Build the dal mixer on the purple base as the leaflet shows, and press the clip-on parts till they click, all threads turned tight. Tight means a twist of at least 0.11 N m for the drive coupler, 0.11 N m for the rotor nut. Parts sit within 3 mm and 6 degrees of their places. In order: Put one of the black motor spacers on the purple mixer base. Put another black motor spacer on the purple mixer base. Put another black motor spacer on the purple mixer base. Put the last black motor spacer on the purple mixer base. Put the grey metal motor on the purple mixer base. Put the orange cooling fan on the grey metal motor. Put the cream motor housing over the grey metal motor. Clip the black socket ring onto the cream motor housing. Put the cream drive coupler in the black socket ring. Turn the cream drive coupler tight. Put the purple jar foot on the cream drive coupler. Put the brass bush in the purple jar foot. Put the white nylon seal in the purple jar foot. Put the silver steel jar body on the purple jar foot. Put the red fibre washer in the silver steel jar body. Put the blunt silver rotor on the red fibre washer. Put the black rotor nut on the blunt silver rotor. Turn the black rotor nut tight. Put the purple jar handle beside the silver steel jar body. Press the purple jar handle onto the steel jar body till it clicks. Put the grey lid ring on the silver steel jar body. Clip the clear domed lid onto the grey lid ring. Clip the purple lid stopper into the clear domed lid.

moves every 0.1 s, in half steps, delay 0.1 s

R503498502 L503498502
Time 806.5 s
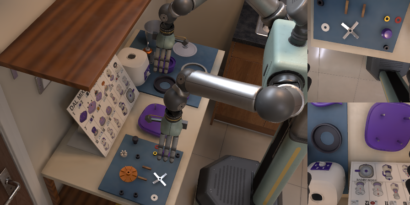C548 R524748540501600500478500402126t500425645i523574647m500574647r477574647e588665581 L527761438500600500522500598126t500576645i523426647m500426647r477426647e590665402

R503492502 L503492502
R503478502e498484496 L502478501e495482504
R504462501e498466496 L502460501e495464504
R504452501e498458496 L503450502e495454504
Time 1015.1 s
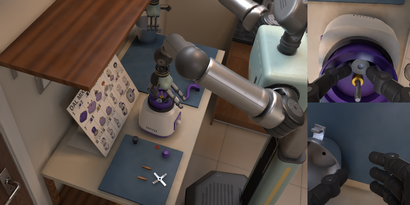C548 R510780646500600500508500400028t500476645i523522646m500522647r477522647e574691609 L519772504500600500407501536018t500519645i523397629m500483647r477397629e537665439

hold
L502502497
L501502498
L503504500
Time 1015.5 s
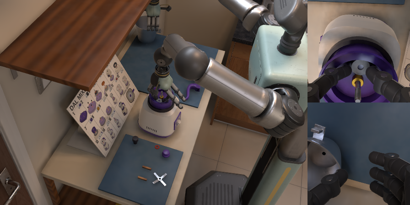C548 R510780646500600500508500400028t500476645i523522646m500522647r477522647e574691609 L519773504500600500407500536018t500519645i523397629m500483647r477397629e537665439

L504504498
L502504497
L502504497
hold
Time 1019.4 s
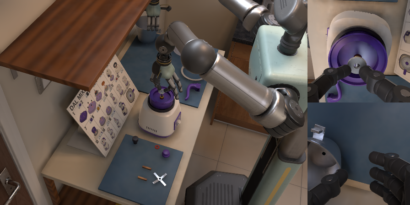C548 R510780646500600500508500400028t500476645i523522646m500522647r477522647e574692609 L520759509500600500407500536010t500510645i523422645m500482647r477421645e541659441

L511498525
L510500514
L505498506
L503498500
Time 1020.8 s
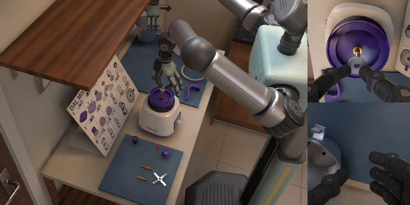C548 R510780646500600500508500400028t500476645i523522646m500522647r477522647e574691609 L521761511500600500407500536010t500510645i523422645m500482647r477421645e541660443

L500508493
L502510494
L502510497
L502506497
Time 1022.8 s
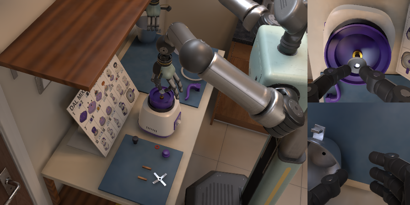C548 R510780646500600500508500400028t500476645i523522646m500522647r477522647e574692609 L521763511500600500407500536010t500510645i523422645m500482647r477421645e540661443

L502502497
hold
L502500497
L502498497
hold
L502496497
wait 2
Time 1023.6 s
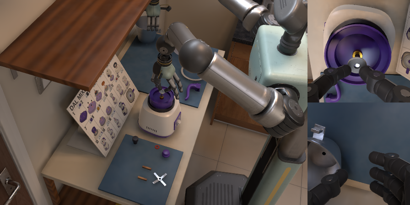C548 R510780646500600500508500400028t500476645i523522646m500522647r477522647e574691609 L521763510500600500407501536010t500510645i523422645m500482647r477421645e540661443

hold
Lt500495497i500498499m500510496r500499499
L501498498t500502499i500488494m500505498r500489494
Lt500509499i500480488m500500499r500481488
L502500497t500511500i500482488m500497500r500483489
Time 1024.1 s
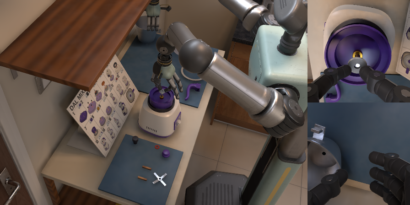C548 R510780646500600500508500400028t500476645i523522646m500522647r477522647e574691609 L521763511500600500407500536010t500511645i523415642m500483646r477416642e540661443

Lt500510500i500488491r500488491
Li500492493r500493495
Lt500503500i500495496r500495497
Lr500497497
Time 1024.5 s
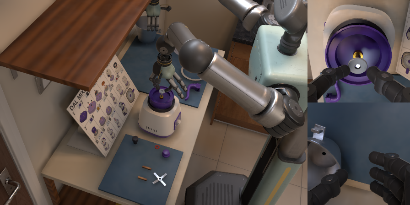C548 R510780646500600500508500400028t500476645i523522646m500522647r477522647e574691609 L521763510500600500407500536022t500521645i523400631m500481646r477401632e540661443

hold
Lr500499499
L503498495r500496496
Lr500496496
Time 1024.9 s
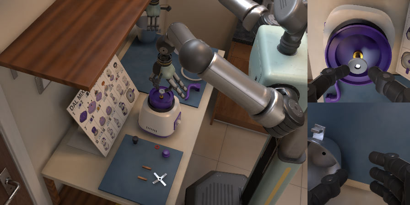C548 R510780646500600500508500400028t500476645i523522646m500522647r477522647e574691609 L521763510500600500407501536024t500522645i523397629m500480646r477401632e540661443

L503498495r500496496
L505498493r500498498
L505498493
L503498492
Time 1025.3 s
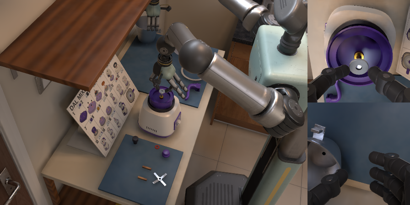C548 R510780646500600500508500400028t500476645i523522646m500522647r477522647e574691609 L521763510500600500407501536024t500522645i523397629m500480646r477400632e540661442

hold
hold
hold
L504500498t500497500m500503500r500496497
Lt500495500m500504500
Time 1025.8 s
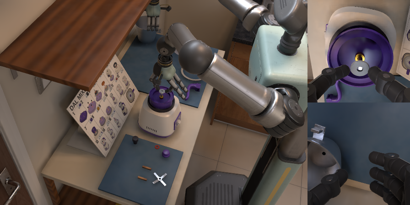C548 R510780646500600500508500400028t500476645i523522646m500522647r477522647e574691609 L521763509500600500407500536024t500522645i523397629m500480646r477401633e540661441

Lm500504500
Lt500495500m500504500
Lt500495500m500504500
Lt500495500m500504500
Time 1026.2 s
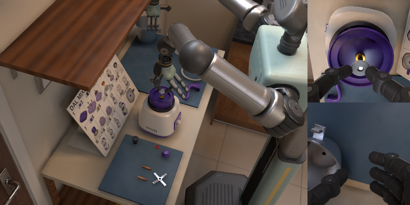C548 R510780646500600500508500400028t500476645i523522646m500522647r477522647e574691609 L521763509500600500407500536015t500517645i523397629m500484646r477398629e540661441

L502500497t500495500m500504500
Lt500500501m500505500
Lt500499499m500501499
Lt500495498i500502502m500506497r500502502
Lt500493497i500506505m500510496r500506505
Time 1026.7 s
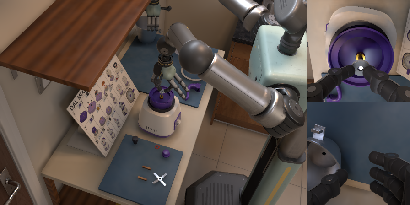C548 R510780646500600500508500400028t500476645i523522646m500522647r477522647e574692609 L521763509500600500407500536010t500515645i523397629m500487646r477398629e540661441

Li500506505m500510496
Lt500493497i500506505r500506505
Li500506505r500506505
Li500506505r500506505
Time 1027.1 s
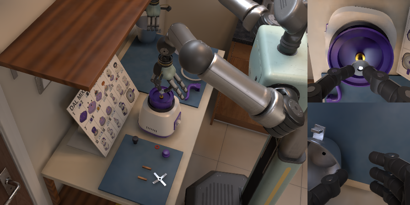C548 R510780646500600500508500400028t500476645i523522646m500522647r477522647e574692609 L521763509500600500407500536010t500514645i523404635m500487646r477404635e540661441

Li500507505r500506505
hold
hold
hold
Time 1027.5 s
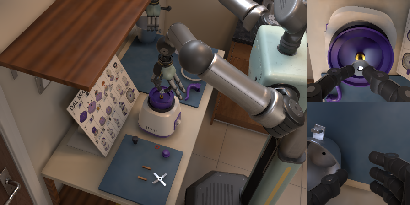C548 R510780646500600500508500400028t500476645i523522646m500522647r477522647e574692609 L521763509500600500407500536010t500514645i523411640m500487646r477412641e540661441

Li500502501
hold
Li500502501r500499499
Li500503502
L502502497
L502508497
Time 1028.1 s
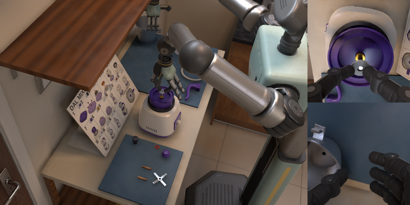C548 R510780646500600500508500400028t500476645i523522646m500522647r477522647e574692609 L521763509500600500407500536010t500514645i523414642m500487646r477415642e540661441

L501512498
L501516498i500499499
L502518497
L502518497
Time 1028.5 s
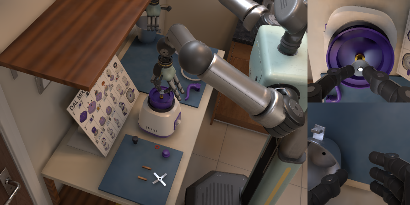C548 R510780646500600500508500400028t500476645i523522646m500522647r477522647e574692609 L521765509500600500407500536010t500514645i523415642m500487646r477416643e539662442

L502518497i500502501
L502518497
L504518498
L504518498i500503501
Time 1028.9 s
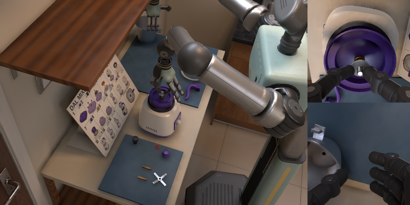C548 R510780646500600500508500400028t500476645i523522646m500522647r477522647e574692609 L521767509500600500407500536010t500514645i523416643m500487646r477416643e539664442

L505518496
L505518496
L505518496i500503501
L505520496
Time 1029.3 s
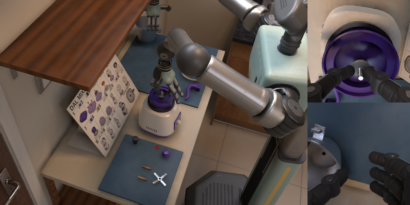C548 R510780646500600500508500400028t500476645i523522646m500522647r477522647e574692609 L521770509500600500407500536010t500515645i523420644m500487646r477416643e538665443

L505520496
L506520495
L506520495
L506526495
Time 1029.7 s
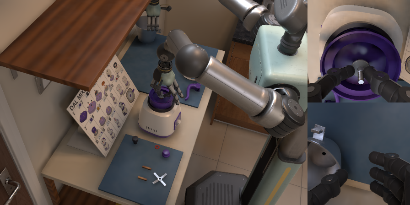C548 R510780646500600500508500400028t500476645i523522646m500522647r477522647e574692609 L521771509499600500407499536010t500515645i523421645m500487646r477416643e537666443

L506530495
L507534493
L507538493
L500500497500500500500
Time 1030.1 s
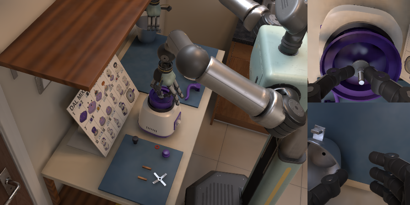C548 R510780646500600500508500400028t500476645i523522646m500522647r477522647e573692608 L521771509499600501407498536010t500515644i523421645m500487645r477416643e537666442

L501500498498500499500
hold
hold
L505502496
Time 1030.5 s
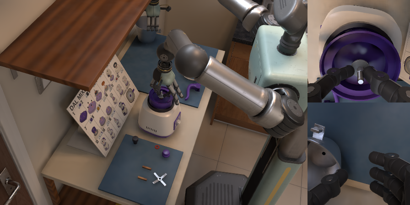C548 R510781646500600500508500400028t500476645i523522646m500522647r477522647e573692608 L521771509499600500407499536010t500514644i523421645m500487646r477416643e538666443

hold
L502498497
hold
hold
hold
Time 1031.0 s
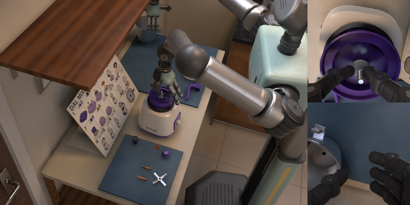C548 R510780646500600500508500400028t500476645i523522646m500522647r477522647e574691609 L521771509499600500407499536010t500515645i523421645m500487646r477416643e537666442

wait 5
Lt500494498m500509497r500497498
L504500498t500499499i500491496m500503498r500494496
L505502496t500506500i500486492m500494500r500487491
L505502496500500497500t500510500i500482489m500490500r500481486
Lt500511500i500487491m500490501
L501500498500500500500t500510501i500489491r500492493
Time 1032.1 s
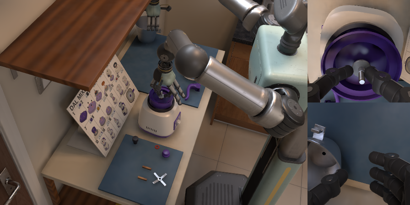C548 R510780646500600500508500400028t500476645i523522646m500522647r477522647e574691609 L522771509500600500407500536017t500518644i523409638m500483646r477406637e537666442

Lt500508501r500496496
Lt500503500r500497497
R502496497502500501500 L502498497t500499500r500497498
R499492502506500502500
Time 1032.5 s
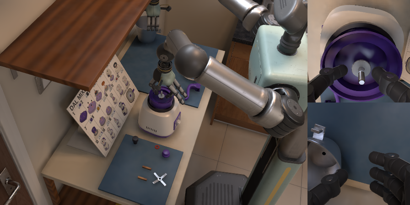C548 R510780646500600500508500400028t500476645i523522646m500522647r477522647e574692609 L521771509500600500407500536032t500527645i523398630m500477647r477401632e537666443

R493490507514500500500 Lr500497497
R484494516522500501500
R478498524530500502500 L502494497t500499500r500499499
R476498527533500502500e482514487 L502482497
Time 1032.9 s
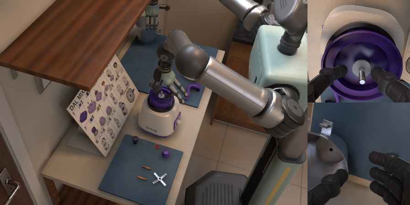C548 R508779649499600509508509401028t500476645i523522646m500522647r477522647e573691608 L522771509500600500407500536030t500525645i523398629m500477647r477398629e537666443

R479496522530500502500e479520488 L501464498
R487498515522500501500e484518488 L501438498
R493498507513498502500 L500430483500492500500
L500446448500474500500
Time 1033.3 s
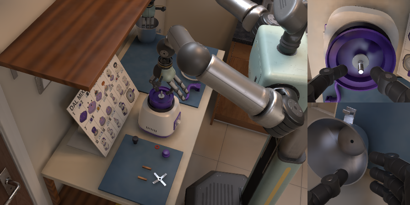C548 R502780655498595531508531405028t500476645i523522646m500522647r477522647e571693607 L521761509500600500406500535030t500525645i523398629m500477647r477397629e540660439

R502496497 L500478414500454500500
L497510390500442500500
L495534379501436498500e486526399
L496542382500434500500e492530401
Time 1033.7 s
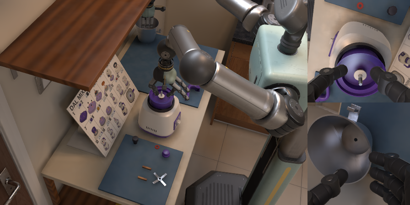C548 R502779655497595532508532406028t500476645i523522646m500522647r477522647e571693607 L521758493500600500400500506030t500525645i523398629m500477647r477397629e539660424

L499544381498432499500e497536400
L500542382498434499500e505538403
L498546378498432499500e513538399
L496546382500434500500e518540405
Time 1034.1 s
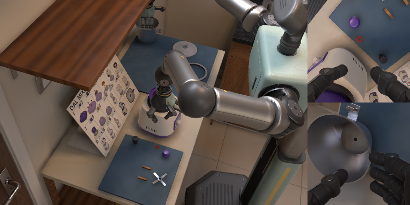C548 R502780655497595532508532406028t500476645i523522646m500522647r477522647e571693607 L520769464500600500413500451030t500525645i523398629m500477647r477397629e540669396

L496544384500436500500e525540410
L498544386500436500500e531540414
L500538404498446499500
L500526431498462499500
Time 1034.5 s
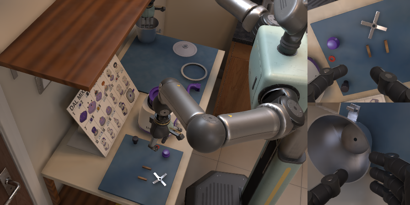C548 R501779655497595532508532406028t500476645i523522646m500522647r477522647e571693607 L519779440501600500446501416030t500525645i523398629m500477647r477397629e546677376

L499514460500478500500
L499506484
L502500497499498502500
hold
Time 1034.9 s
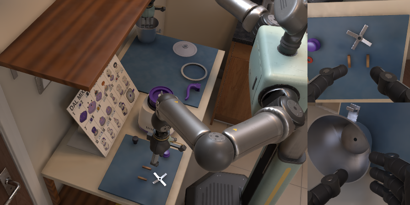C548 R502779655497595532508532406028t500476645i523522646m500522647r477522647e571693607 L519782432501600501458501409030t500525645i523398629m500477647r477397629e549680372

L502498501
Lt500501501i500500501m500498501r500501501
Lt500512504i500506505m500488503r500506505
Lt500529505i500516512m500475504r500516512
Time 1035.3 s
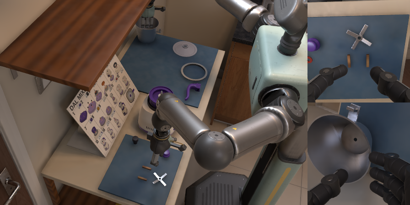C548 R501779655497595532508532406028t500476645i523522646m500522647r477522647e571693607 L519782433501600500458500409032t500525645i523397629m500476647r477398630e548679373

Lt500543501i500524515m500460501r500524515
Lt500540497i500522513m500461497r500522513
Lm500473495r500515507
Lt500515496r500507503
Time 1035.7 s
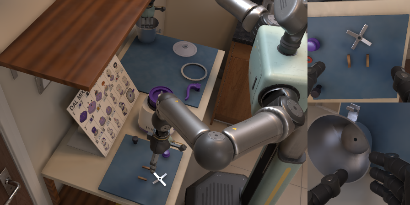C548 R501779655497595532508532406028t500476645i523522646m500522647r477522647e571693607 L519782433501600500458500409114t500566648i523421645m500434649r477421645e548679373

Lt500507497i500503501
hold
R504502498t500502500i500497500m500497500r500497500 Lt500502499m500499500
R507512497t500504500i500495500m500495500r500495500
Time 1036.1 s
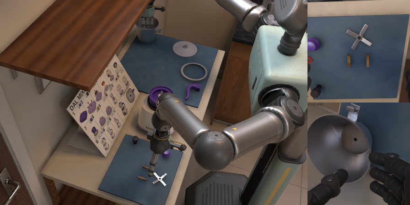C548 R501779655497595532508532406028t500476645i523522646m500522647r477522647e571693607 L519782433501600500458500409126t500575645i523426647m500427646r477426647e548679373

R511526498m500495500
R514546498501502498500t500504500i500495500m500495500r500495500
R514558498t500504500i500495500m500495500r500495500
R507554497t500504500i500495500m500495500r500495500
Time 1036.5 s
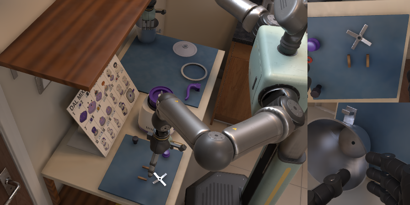C548 R503787655498595532507532406018t500480645i523517647m500517647r477516647e571698608 L519782433501600500458500409126t500576645i523426647m500426646r477426647e548679373

R504542498t500504500i500495500m500494500r500495500
R502524497t500504500i500495500m500494500r500495500
R504510498t500504501i500495500m500494500r500495500e496520499
Rt500504501i500495500m500494500r500495500
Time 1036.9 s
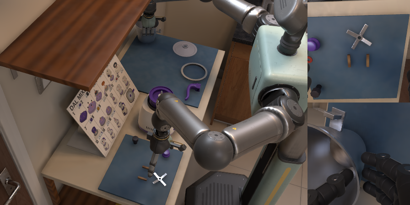C548 R504796655498595532507532406009t500484645i523512647m500511647r477511647e571701607 L519782433501600500458500409126t500576645i523426647m500426646r477426647e548679373

R504498498t500504500i500495500m500499499r500495500
Rt500506500i500495500m500500499r500496500
Rt500506500r500497500
Rt500504498i500498499m500497499r500498499
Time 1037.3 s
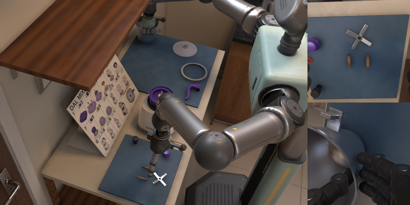C548 R504796655498595532507532406002t500488645i523506647m500508647r477506647e571703608 L519782433501600500458500409126t500576645i523426647m500426646r477426647e548680373

Rt500516491i500492496m500489496r500492496
Rt500527482i500485492m500482492r500485492
R502496497t500531477i500483490m500480490r500483490
Rt500530478r500484491
R502494497t500531478i500483491m500480490r500484491
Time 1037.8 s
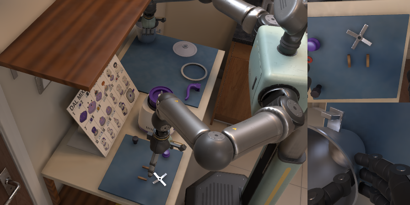C548 R504796655498595532507532406000t500492644i523503645m500507646r477502645e571703608 L519782433501600500458500409126t500576645i523426647m500426646r477426647e548680373

Rt500530479r500484492
Lt500499500i500501500m500501500r500501500
R502486497 Lt500495500i500505500m500505500r500505500
R502474497 Lt500492500i500508500m500508500r500508500
R505452486502496501500 Lt500490500i500510500m500510500r500510500
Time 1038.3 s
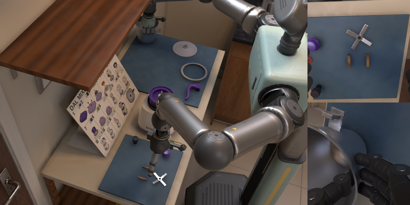C548 R503794655498595532507532406000t500492644i523503646m500507646r477502645e571701608 L519782433501600500458500409122t500571645i523431647m500431647r477431647e548680373

R511430471502492501500 Lt500490500i500510500m500510500r500510500
R521430436502484501500 Lt500491500i500510500m500510500r500510500
R528444402501474498500 Lt500493500i500510500m500511500r500510500
R531454387501468498500 Lt500494500i500511500m500511500r500511500
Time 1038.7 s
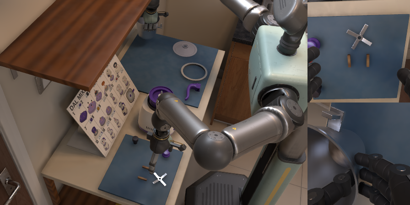C548 R507781642493595532519532407000t500492644i523503646m500507646r477502645e582693615 L519782433501600500458500409099t500561646i523444647m500444647r477444647e548680372

R529456383500466500500 Lt500494500i500511500m500511500r500511500
R530456382500466500500e532478513 Lt500493499i500511500m500511500r500511500
R529456380500466500500e519462501 Lt500492499i500511500m500512500r500511500
R530458382500468500500e507458493 Lt500491500i500511500m500512500r500511500
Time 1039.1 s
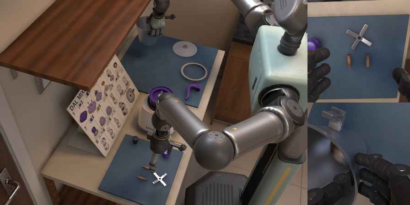C548 R512773620486594530539533414000t500492644i523503646m500507646r477502645e590689618 L519782433501600500458500409081t500554645i523455647m500456647r477455647e548680373

R530458382500468500500e501456488 Lt500491500i500505500m500505500r500510500
R530456382500466500500m500479489e494456484 L502498497t500490500i500505500m500505500r500505500
R529454380500466500500e489444475 Lt500490500i500504500r500503500
R530458382500468500500e485444470 Lt500490500m500503500
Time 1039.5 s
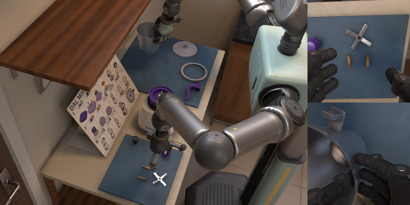C548 R519763592478594525561533428000t500492644i523503646m500507646r477502645e592677616 L519782432501600500458500409061t500543645i523464647m500465647r477465647e548679373

R530456379500466500500e482434460 Lt500499500i500501500r500502500
R530456379500466500500e480436456 Lt500496499i500504499m500504499r500504499
R530454379500466500500e476444454 Li500501500m500501500r500501500
R530456382498466499500e475452453 Lt500498500i500501500
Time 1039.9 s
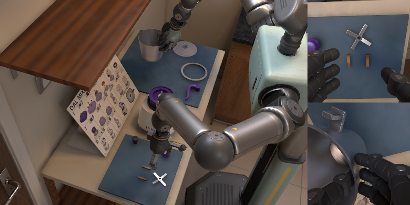C548 R526754566472594519577534446000t500492644i523503646m500507646r477502645e589664608 L519782432501600500458500409053t500538645i523467647m500468646r477468647e548680373

R529456380500466500500e477444447 Lt500495500i500502500m500501500r500501500
R529456380500466500500e482434436 Lt500498500i500499500m500499500r500499500
R530456379500466500500e484438432 Lt500498500i500499500
R531456377500466500500e483448434 Li500499500m500499500
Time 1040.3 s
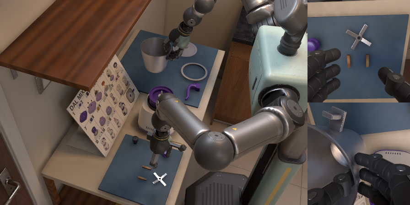C548 R531746545469594512587534464000t500492644i523503646m500507646r477502645e586654598 L519782432501600500458500409051t500536645i523467647m500467647r477467647e548680373

R531460380499466502500e481456433
R529472383499468502500e478462431
R527484389500470503500e473470424
R523494416502476504500e477482439
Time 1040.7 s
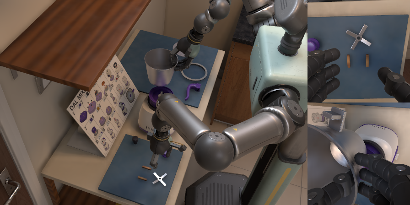C548 R537740519466594505593534487000t500492644i523503646m500507646r477502645e582644583 L519782432501600500458500409051t500535645i523467647m500467647r477467647e548679373

R515500447500486503500e483492461
R509502477499494502500e490498483
hold
R503498502499498502500
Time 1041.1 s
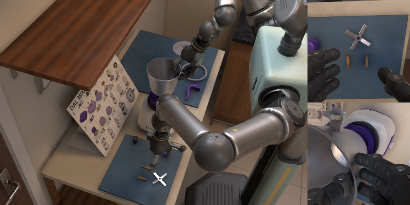C548 R540740509464593502593536496000t500492644i523503646m500507646r477502645e579641573 L519782432501600500458500409051t500535645i523467647m500467647r477467647e548679373

hold
hold
hold
R503496502t500530480m500478488r500485492
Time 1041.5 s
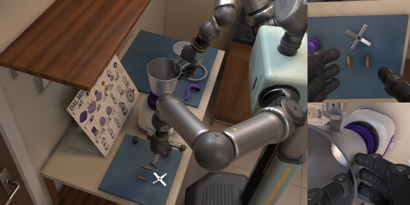C548 R540740509464593502593536496000t500492644i523503646m500507646r477502645e579641574 L519782432501600500458500409051t500535645i523467647m500467647r477467647e548680373

R502498504 L502498504
hold
R502498504
hold
